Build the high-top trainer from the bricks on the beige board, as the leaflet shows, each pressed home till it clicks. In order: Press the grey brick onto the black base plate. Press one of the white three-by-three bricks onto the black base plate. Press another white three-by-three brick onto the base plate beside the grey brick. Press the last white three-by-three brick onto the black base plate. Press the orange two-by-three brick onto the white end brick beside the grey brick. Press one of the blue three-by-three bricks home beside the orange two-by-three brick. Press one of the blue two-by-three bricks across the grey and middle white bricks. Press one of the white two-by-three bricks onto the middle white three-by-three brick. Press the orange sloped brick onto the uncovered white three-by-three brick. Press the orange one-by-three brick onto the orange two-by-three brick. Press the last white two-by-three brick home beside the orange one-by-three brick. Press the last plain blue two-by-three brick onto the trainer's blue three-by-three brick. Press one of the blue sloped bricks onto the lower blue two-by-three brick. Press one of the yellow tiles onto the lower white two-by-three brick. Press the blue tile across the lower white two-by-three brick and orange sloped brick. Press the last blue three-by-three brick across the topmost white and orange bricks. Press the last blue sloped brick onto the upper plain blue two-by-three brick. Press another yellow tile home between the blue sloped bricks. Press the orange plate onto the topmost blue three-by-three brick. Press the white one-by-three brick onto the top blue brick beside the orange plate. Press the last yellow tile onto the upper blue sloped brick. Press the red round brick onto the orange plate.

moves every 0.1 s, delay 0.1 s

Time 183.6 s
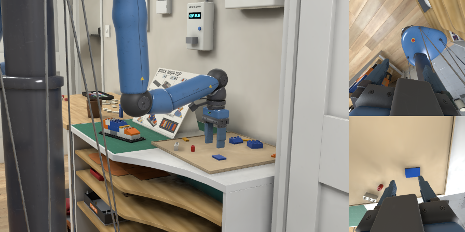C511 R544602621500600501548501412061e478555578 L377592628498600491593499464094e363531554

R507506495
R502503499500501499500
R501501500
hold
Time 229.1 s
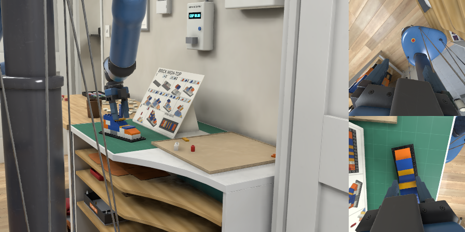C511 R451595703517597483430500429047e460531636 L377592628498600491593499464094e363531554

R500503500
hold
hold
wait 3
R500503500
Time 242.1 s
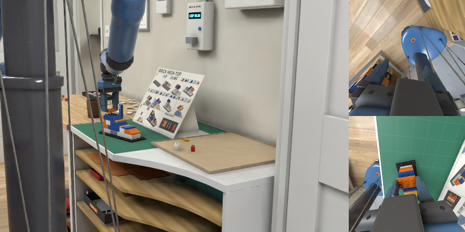C511 R437589718500600499570500571047e458525641 L377592628498600491593499464094e363531554

hold
hold
hold
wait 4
R500502501
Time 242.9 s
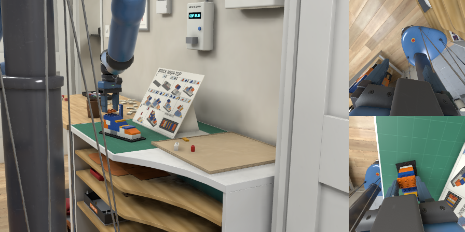C511 R437590718500600499571500571047e458525641 L377592628498600491593499464094e363531554

R500504501501500499500
R500504501
R500503500
R500503500
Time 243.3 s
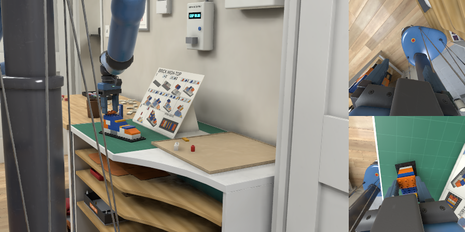C511 R437591718501600500571499571047e457525641 L377592628498600491593499464094e363531554

R500503500
R500503500
hold
hold
hold
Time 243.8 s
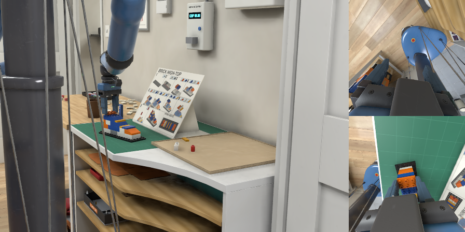C511 R437592718501600500571499571047e457525641 L377592628498600492593499464094e363531554

hold
R500499500
R500496499
hold
hold
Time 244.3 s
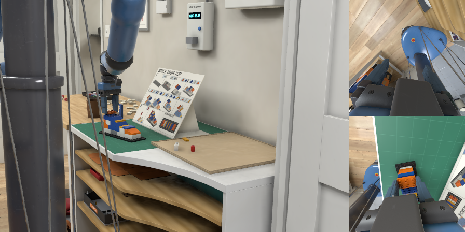C511 R437591718501600500571499571047e457526641 L377592628498600491593499464094e363532554

R500501500
R500503500
R500504500
R500503500
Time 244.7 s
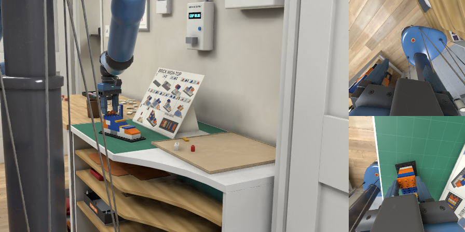C511 R437592718501600500571499571047e457525641 L377592628498600491593499464094e363531554

hold
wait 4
R500504500
R500506500
R500508500
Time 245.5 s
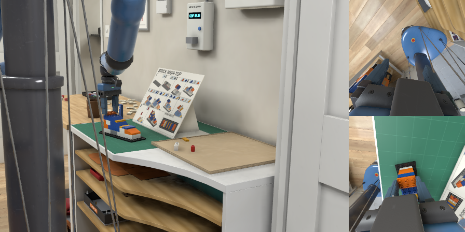C511 R437592718501600500571499571047e457525641 L377592628498600492593499464094e363531554

R500510500
R500513499
R500513499
hold
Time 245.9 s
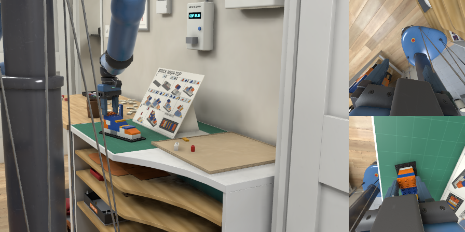C511 R437593718501600501571499571047e457525642 L377592627498600492593499464094e363531554

hold
hold
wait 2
R500505499
R500499499500500500511
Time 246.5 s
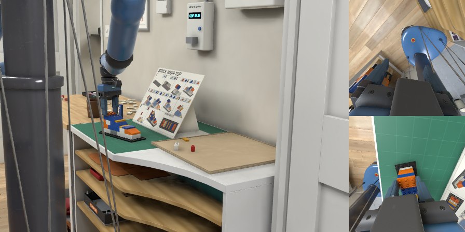C511 R437593718501600500571499571047e457525641 L377592627498600492593499464094e363532554

R500498500
R500498500
hold
hold
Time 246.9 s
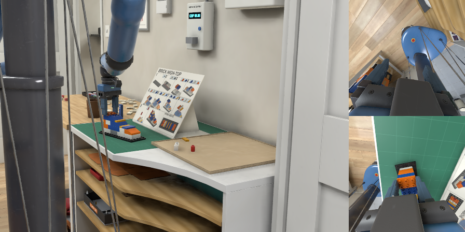C511 R437592718501600500570499571058e457526641 L377592628498600491593499464094e363532554

hold
hold
R500496500
R500492500
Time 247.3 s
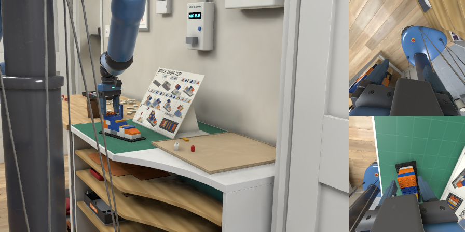C511 R437591718501600500571499571058e457526641 L377592628498600491593499464094e363531554

R503487497500499500500
R507483493500498500500
R515486484500496500500
R524492476500493500503
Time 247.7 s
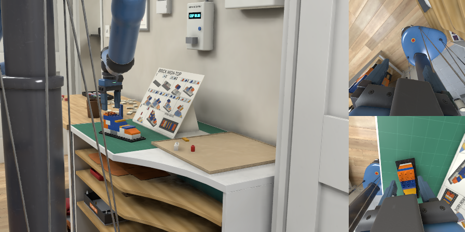C511 R439586716501600501569499572058e458528639 L377592628498600491593499464094e363531554

R535501466499491500500
R542507459499489500500
R545511455499488500500
R546512454499487500503
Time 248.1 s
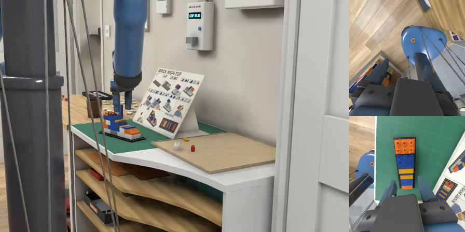C511 R455586701500600500558499582058e466540625 L377592628498600491593498464094e363532554

R547513454500487500503
R547513454500488500503
R546512454499488500500
R546512454499487500500
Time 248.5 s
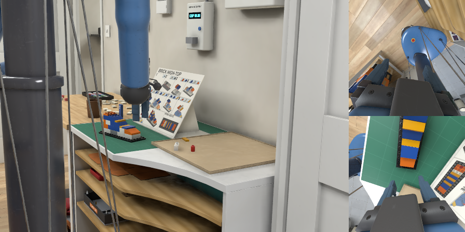C511 R478592679500600501539500592061e476552600 L377592628498600491593498464094e363531554

R547513454499487499500
R546513454500487499500
R545513456500488500500
R542513459499489500500
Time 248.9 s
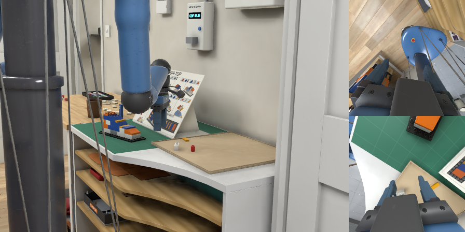C511 R496597661499600501523499597061e478554587 L377592628498600491593499464094e363531554

R534514467499491499500
R525514475500493499500
R515512486500496499500
R506508494
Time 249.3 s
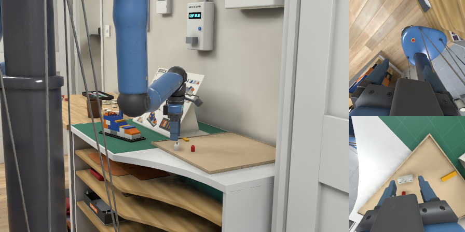C511 R509603648499600500511500599061e476555577 L377592628498600491593499464094e363531554

R502504498
hold
hold
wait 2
R500506500500499500500
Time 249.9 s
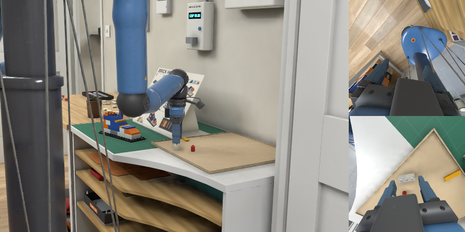C511 R510604648500600500511500599061e475555576 L377592628498600491593499464094e363531554

R499512500
R499514500
R500512500
R500507500
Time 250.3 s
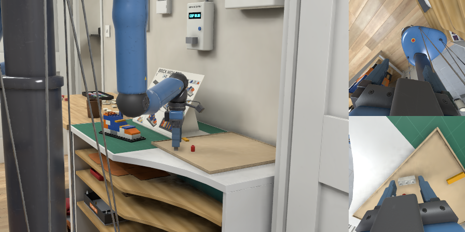C511 R510609648500600500510500600061e475555576 L377592628498600491593499464094e363531554

hold
R500500500
R500500500500500500460
R500500500500500500460
R500499500500500500460
hold
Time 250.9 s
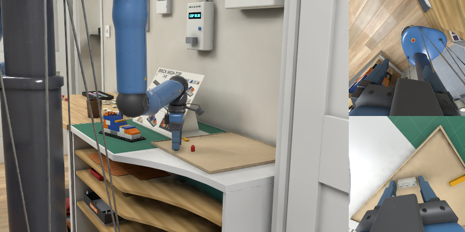C511 R510610648500600500510500600061e475555576 L377592628498600491593499464094e363531554

hold
R500500500500500500460
R500500500500500500490
R500500500500500500490
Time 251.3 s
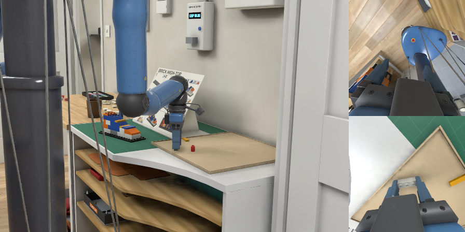C511 R510610648500600500510500600046e475555576 L377592628498600491593499464094e363531554

R500500500500500500490
R500497500
R500494500
R500488500
R500483500
R500482500
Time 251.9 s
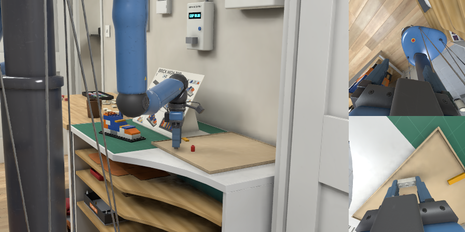C511 R510606648500600500510500600046e475555576 L377592628498600491593499464094e363531554

R500483500
R500486500
R500491500
hold
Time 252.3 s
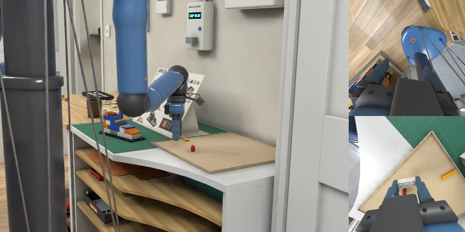C511 R510599648500600500510500600046e476555577 L377592628498600491593499464094e363531554

hold
hold
R495498505500501500500
R489496511500503500500
